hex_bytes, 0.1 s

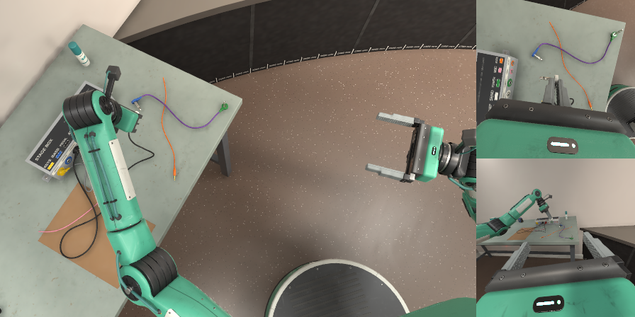R 291 712 266, -95 7 30, 29 -5 95, 110. L -288 832 387, 13 92 36, 89 5 -45, 6. Camera 959, -1 95 31, 100 1 0

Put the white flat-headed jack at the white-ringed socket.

8017FC80480080080000072274181881288C7F5FFF
